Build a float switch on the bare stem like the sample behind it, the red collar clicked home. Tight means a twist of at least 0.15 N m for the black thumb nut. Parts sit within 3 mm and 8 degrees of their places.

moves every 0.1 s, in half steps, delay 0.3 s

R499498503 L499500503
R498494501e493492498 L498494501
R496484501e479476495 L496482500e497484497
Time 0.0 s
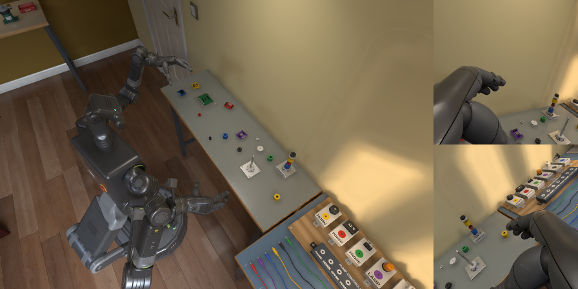C556 R493708341533554578591504459096t515488623i521606624m504606625r487607622l472604602e427743272 L453693479557553437418536456096t515512623i521394624m504394625r487393622l472396602e369747504

R496470500e468458491 L495468498e493468494
R495458498e469442486 L496456500e492456490
R495448498501500497500e473432485 L496448501501500497500e491448488
R498442501e477426485 L496442501e493442488
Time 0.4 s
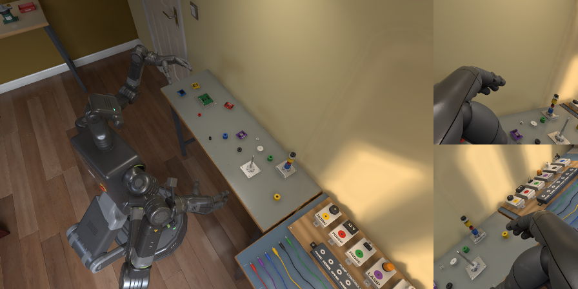C556 R493706341533554578591504459096t515488623i521606624m504606625r487607622l472604602e425741272 L453691478557553437418536456096t515512623i521394624m504394625r487393622l472396602e369746504

R499448503e484430487 L498448501500500500500e493446488
R500450504e489432487 L499452503e493446488
R500452504e489434487 L501456504e493450488
R501452504e489434489 L501456504e493452488
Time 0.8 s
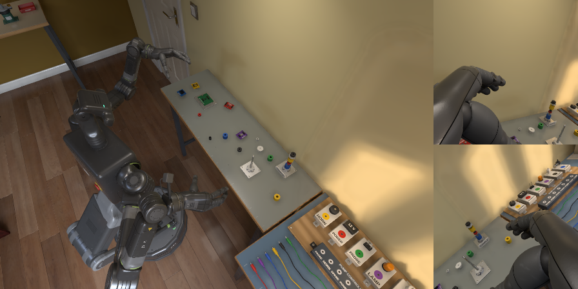C556 R492695340533553578591503459096t515488623i521606624m504606625r487607622l472604602e420728269 L452680478557553437418537456096t515512623i521394624m504394625r487393622l472396602e368736502

R501450502e489432489 L501452504e494448490
R499450503e490434491 L500452504e494448490
R500448504e490432491 L500452504e494448491
R500452504e493434492 L500454504e496452491
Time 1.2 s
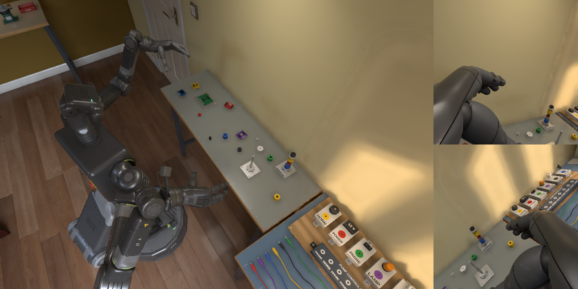C556 R492686340533553578591503459096t515488623i521606624m504606625r487607622l472604602e418715267 L452671478557553437418537456096t515512623i521394624m504394625r487393622l472396602e366725499

R501452504498500501500e491436493 L502456506e497452493
R501454504e491438495 L502458506e497454493
R502456506e491440495 L502460506e498456494
R500458506e490444495 L500460504e498458494
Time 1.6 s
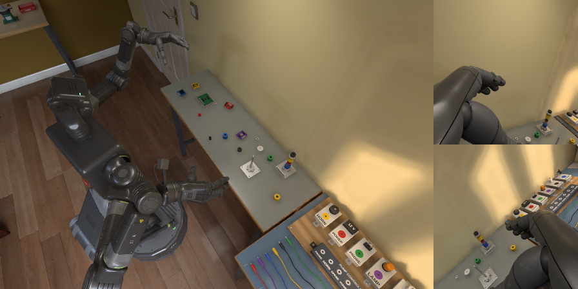C556 R492676340533553578591503459096t515488623i521606624m504606625r487607622l472604602e416702265 L452661478557553437418537456096t515512623i521394624m504394625r487393622l472396602e365715497

R500462504e486444497 L500462504e498460494
R500466504e481448497 L500470506498500501500e495466493
R500478504e482460498 L500482506
Re487478501
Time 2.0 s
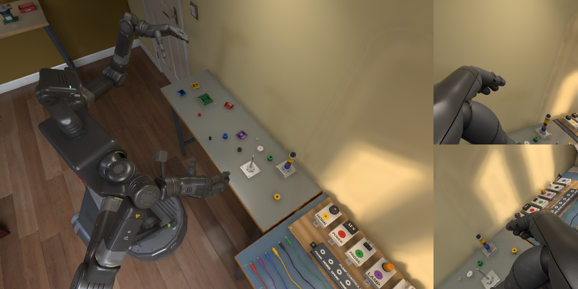C556 R493668340533554578591503459096t515488623i521606624m504606625r487607622l472604602e414689264 L453653478557553437418537456096t515512623i521394624m504394625r487393622l472396602e365706496

hold
hold
R501496502
hold
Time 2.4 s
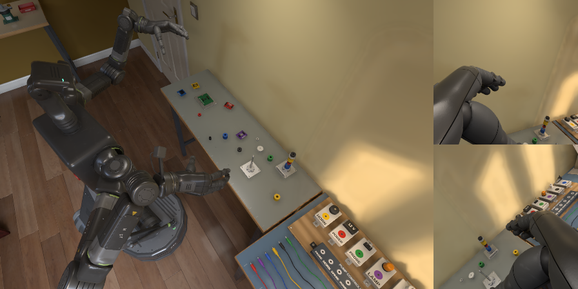C556 R493665341533554578591503459096t515488623i521606624m504606625r487607622l472604602e411681263 L453651479557553437418536456096t515512623i521394624m504394625r487393622l472396602e364701495

hold
B503496494
B509488481
R503500501501500502500 B517478465
B524469452
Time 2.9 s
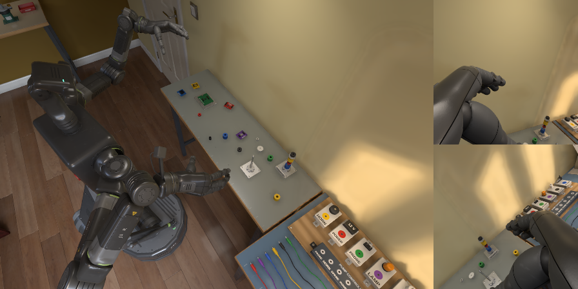C556 R493665341533554578591503459096t515488623i521606624m504606625r487607622l472604602e410681263 L453650479557553437418536456096t515512623i521394624m504394625r487393622l472396602e364701495

R516504498 L518502497 B529461440
B532456432
B534453428
B534454428
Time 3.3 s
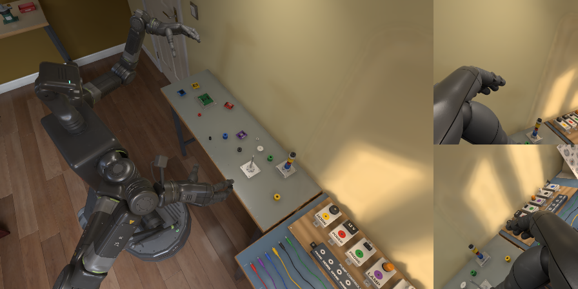C556 R497664329540554575587503451096t515488623i521606624m504606625r487607622l472604602e410681259 L470650471551552432414537464096t515512623i521394624m504394625r487393622l472396602e385701494

B532456431
B529460437
B524467449
B519475461
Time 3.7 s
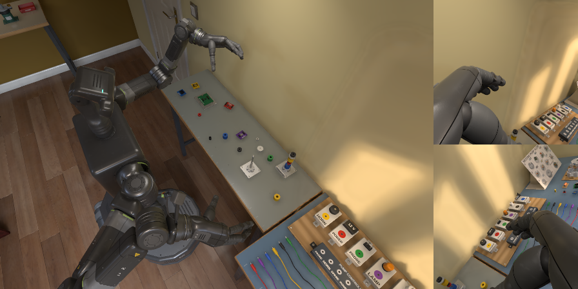C556 R510665301554554565575504434096t515488623i521606624m504606625r487607622l472604602e408681251 L512651444536553423408536482096t515512623i521394624m504394625r487393622l472396602e432701486

B512485476
hold
hold
hold
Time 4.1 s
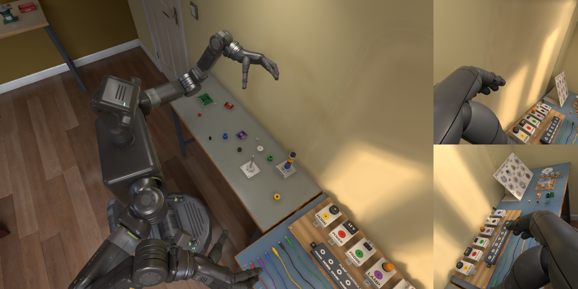C556 R514665277563554556564504423096t515488623i521606624m504606625r487607622l472604602e405681244 L539651418523553418407536497096t515512623i521394624m504394625r487393622l472396602e465701473

hold
hold
hold
hold
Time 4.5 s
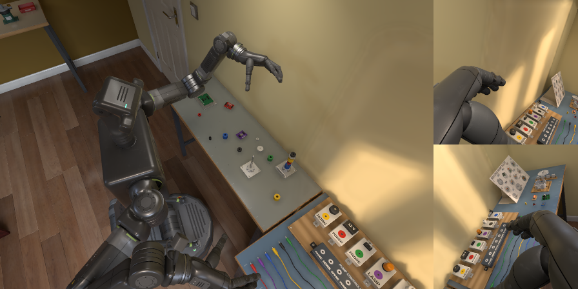C556 R512664276564554555563504422096t515488623i521606624m504606625r487607622l472604602e404681244 L539650418522553418407536498096t515512623i521394624m504394625r487393622l472396602e468701472

hold
hold
hold
hold
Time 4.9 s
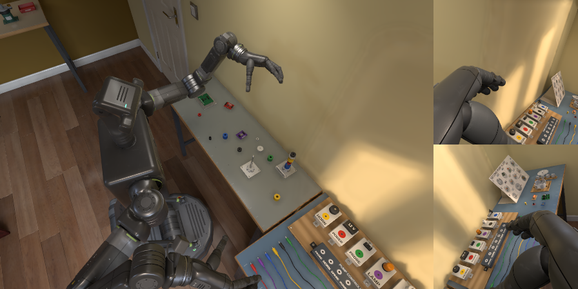C556 R513665275564554555563504422096t515488623i521606624m504606625r487607622l472604602e404681244 L540650416522553418407536498096t515512623i521394624m504394625r487393622l472396602e468701471

hold
Li499500500m500510500r500504501
Li497500500m500534493r500524499l501512505
Li495500500m501554471r501557481l504543504
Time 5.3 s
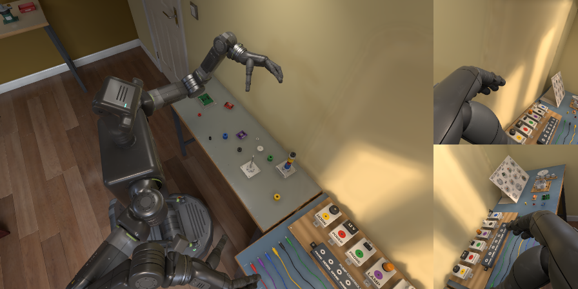C556 R513665275564554555563504422096t515488623i521606624m504606625r487607622l472604602e404681244 L540650417522553418407536498096t515512623i521394624m504394625r487393622l472396602e468701471

Li495500500m502547457r502558455l507562480
Lm501524463r503535451l505547456
Lr501509470l502519458
Lm501502493l500501480
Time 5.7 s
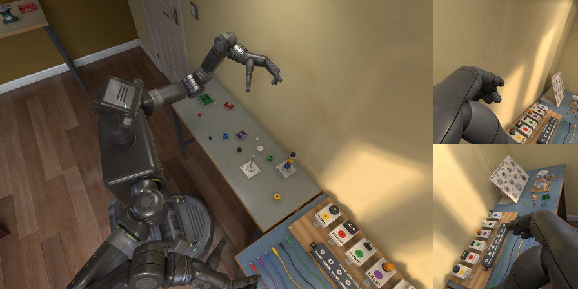C556 R513665275564554555563504422096t515488623i521606624m504606625r487607622l472604602e404681244 L540650416522553418407536498083t515512623i518395624m505432615r487426619l473415609e468701471

Lm501500495r500500495l501499493
Lr500500498l500499497
Lm500500498r500500498l501500498
Lr500500498l500500499
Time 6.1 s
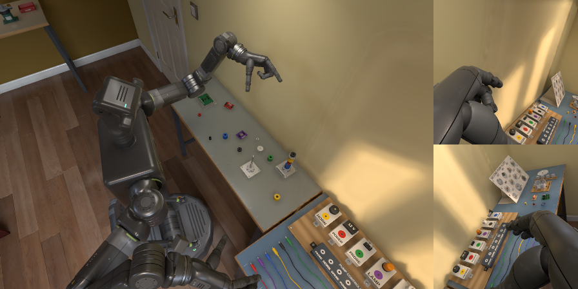C556 R513665275564554555563504422096t515488623i521606624m504606625r487607622l472604602e404681244 L540650416522553418407536498072t515512623i515395624m506456578r490460571l478462564e468701471

Lt500499500i500504501
L497518514499496503500t500494502i500512502
L492546529497488503500t500489501i500517501
L487574544496480506500t500485501i500513501
L483590554497474508500i500511500
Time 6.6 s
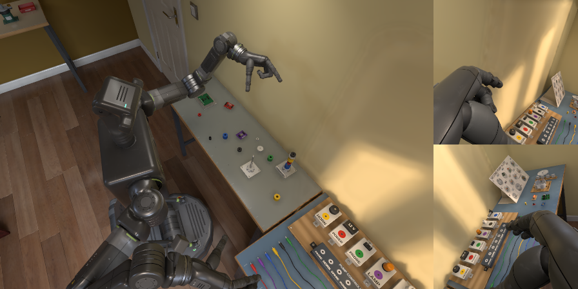C556 R513665275564554555563504422096t515488623i521606624m504606625r487607622l472604602e404681244 L540650416522553418407536498071t515512623i515396624m506456574r490460567l478461560e468701471

L481596555497470508500t500490500i500512500
L481598555497468510500t500489500i500510500
L479598551495470510500t500489500i500505500
L477598550495470510500t500490500i500504500
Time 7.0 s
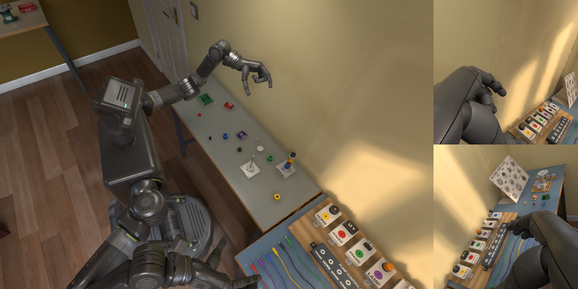C556 R513665275564554555563504422096t515488623i521606624m504606625r487607622l472604602e404681244 L538663423530552420406533486046t515497625i515414626m506456574r490460566l478461560e460712476

L474600549495470509500t500501500i500504500
L472600548495470509500t500502500i500501500
L469600547495470510500t500497500i500501500
L467598541497470510500t500495499i500504499r500499499l501500499
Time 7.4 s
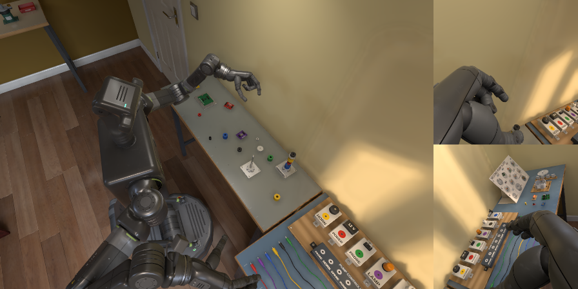C556 R513665275564554555563504422096t515488623i521606624m504606625r487607622l472604602e404681244 L534682434543552427410526465029t515484625i515424626m506457574r490460566l478461560e444725480

L463600538497470510500t500499500i500501500r500499500l501500500
L461600537495470510500t500498500i500499500
L457598532495470510500
L453598529495470510500
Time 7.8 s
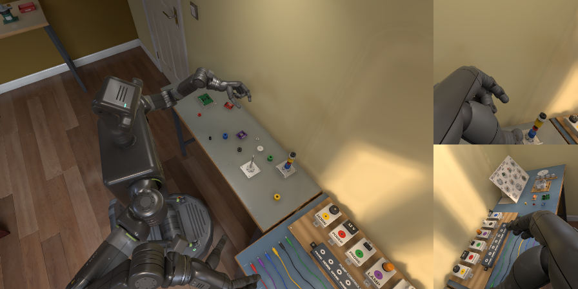C556 R512664275564554555563504422096t515488623i521606624m504606625r487607622l472604602e404681244 L527702443555553435418520446025t515482625i515427625m506457574r490460566l478461560e426736480

L449598524495470510500
L446596521495470510500
L443596518497470510500
L442594516497470510500
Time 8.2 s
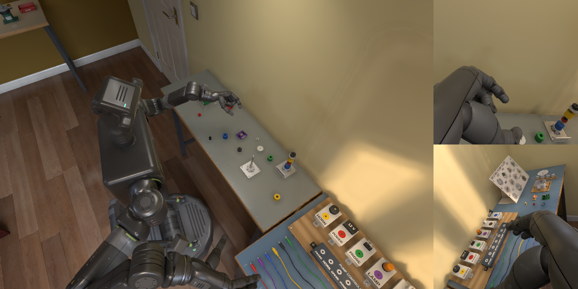C556 R512664275564554555563504422096t515488623i521606624m504606625r487607622l472604602e405681244 L519722449564555446430513430024t515481625i515426625m506457574r490460566l479461560e408745475

L445596513495468510500
L451598511495468509500
L458600508495470509500
L468600506497472510500
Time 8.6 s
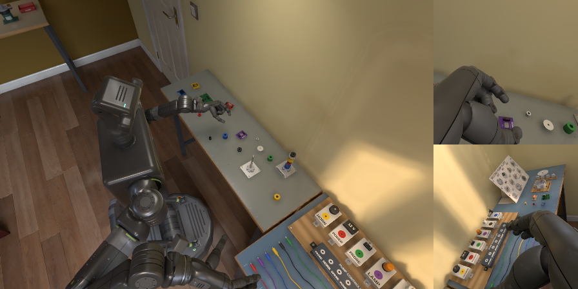C556 R512665275564554555563504422096t515488623i521606624m504606625r487607622l472604602e405681244 L509739453570557457443508418024t515481625i515426625m506457574r490460566l479461560e391753462

L487588501498480507500
L506570498498486505500
L512544497
hold
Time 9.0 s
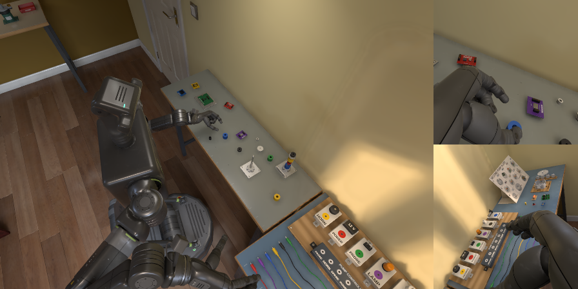C556 R512665275564554555563504422096t515488623i521606624m504606625r487607622l472604602e405681244 L499758455574560470461502408024t515481625i515426625m506457574r490460566l479461560e380759442

hold
hold
hold
hold
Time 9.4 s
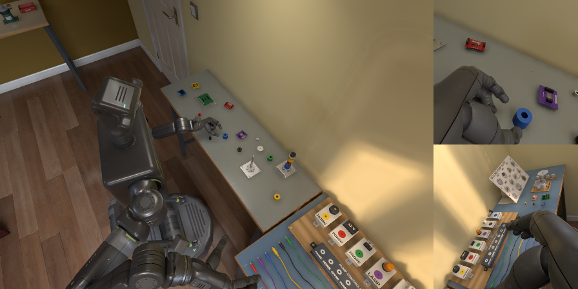C556 R513665275564554555563504422096t515488623i521606624m504606625r487607622l472604602e405681244 L499771455574562476469500405024t515481625i515426625m506457574r490460566l479461560e380761433

hold
L502500506
Le497498510
L502500506
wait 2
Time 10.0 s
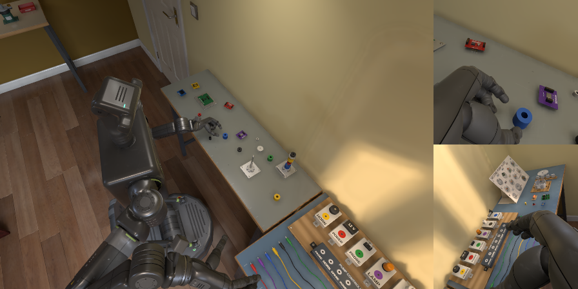C556 R513665275564554555563504422096t515488623i521606624m504606625r487607622l472604602e405681244 L499771455574562476469500405024t515481625i515426625m506457574r490460566l479461560e380761434

L522516496
L542530492
L548534490
L539528491
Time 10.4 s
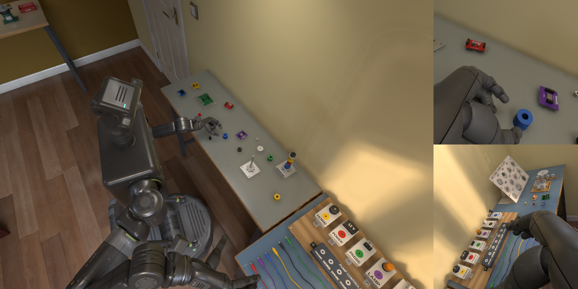C556 R512665275564554555563504422096t515488623i521606624m504606625r487607622l472604602e405681244 L499770455574562476469500405024t515481625i515426625m506457574r490460566l479461560e380761435

L522516496
L508506499
hold
Lt500497500i500503500
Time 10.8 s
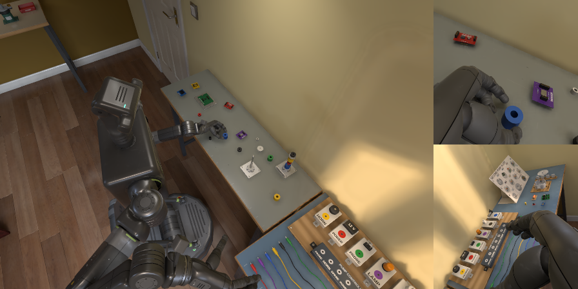C556 R513665275564554555563504422096t515488623i521606624m504606625r487607622l472604602e405681244 L506776454574562476469500405024t515481625i515426625m506457574r490460566l479461560e387764432

Lt500495500i500505500
Lt500495500i500505500
Lt500495500i500505500
Lt500495500i500505500
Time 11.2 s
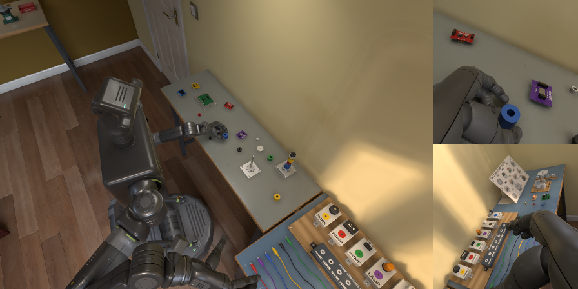C556 R512665275564554555563504422096t515488623i521606624m504606625r487607622l472604602e405681244 L508777453574562476469500405023t515480625i515427625m506457574r490460566l479461560e388764431

Lt500495500i500505500
Lt500498500i500503500
Lt500496499i501505499r500500499l500500499
Lt500492497i501509497m500500497r500500497l500500498
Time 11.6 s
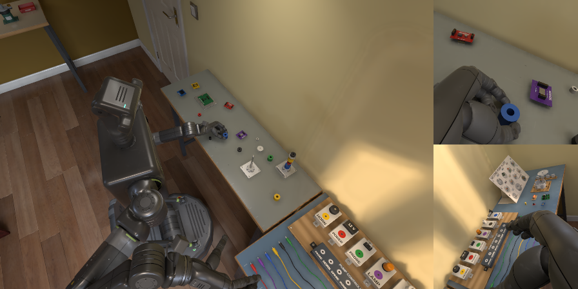C556 R513665275564554555563504422096t515488623i521606624m504606625r487607622l472604602e405681244 L508777453574562476469500405014t516474625i515433626m506457574r490460566l479461560e388764431

Lt500488496i501512496l501500497
Lm500500497r500500497
Lt501488497m500500497r500500497l501500497
Lm500500497r500500497
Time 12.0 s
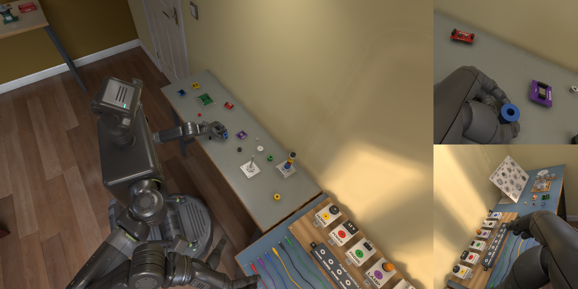C556 R513665275564554555563504422096t515488623i521606624m504606625r487607622l472604602e405681244 L508777453574562476469500405012t515473624i516435626m506457573r490460565l479461559e388764431

Lm500500497r500500497l500500498
Lm500500497r500500497l500500498
hold
L501488502500502500500m500500497r500499498l500499498
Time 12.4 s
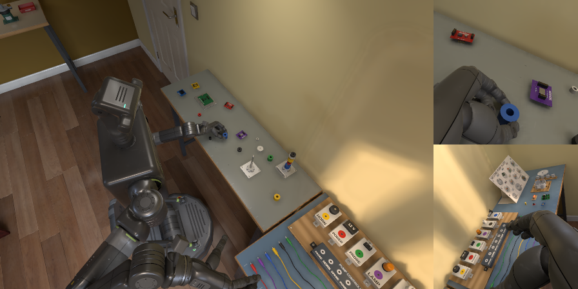C556 R513665275564554555563504422096t515488623i521606624m504606625r487607622l472604602e405681244 L508777453574562476469500405011t515472624i515435625m507456569r490460561l479461555e388764431

L502466499
L511440489500508500500e515498526
L524424469500514500500m500499498r500499498l500499499e536498535
L538418449500520500500
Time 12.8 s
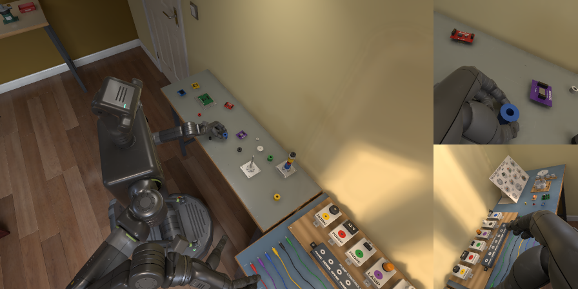C556 R513665275564554555563504422096t515488623i521606624m504606625r487607622l472604602e405681244 L508776453574562475469500405011t515472624i515435625m507456566r490460558l479460553e388764431

L545424435500522500500
L549428427500522500500r499498499l500499499
L550434424500522500500
L553436421500522500500e590498505
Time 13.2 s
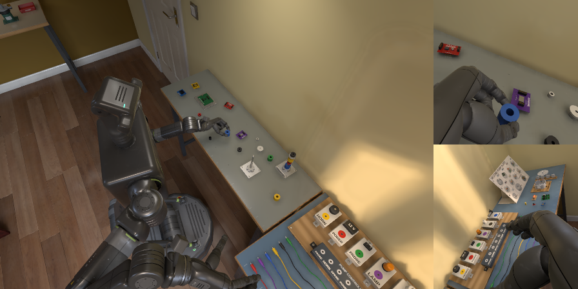C556 R512665275564554555563504422096t515488623i521606624m504606625r487607622l472604602e405681244 L512763447572562470461500408012t515472624i515435625m507455563r490459556l478459551e395764437

L553440421500522500500e594486525
L554444419498522501500e596480526
L556450418498522501500e595472527
L557460415500522500500e594468525
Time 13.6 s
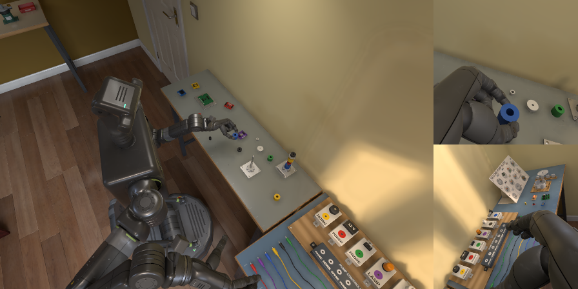C556 R513665275564554555563504422096t515488623i521606624m504606625r487607622l472604602e405681244 L521749431567562459448500415012t515472624i515435625m507455563r490457556l478458551e412765438

L556472418500520500500e585464524
L549488427500516500500e569468518
L539500440e552472512
L524508463e529482508
